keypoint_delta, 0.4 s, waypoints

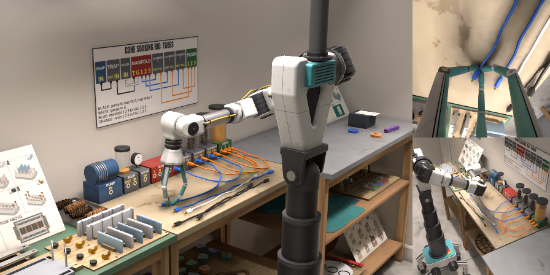R -130 772 1928, -6 100 -5, 60 0 -80, 10, tips 0 -14 200, 5 3 199, -12 7 199. Base. Camera 1634, 0 26 96, 100 0 0

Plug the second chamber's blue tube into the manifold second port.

R501482504503499497497499504t500500500i494496500m500500500 B500500500
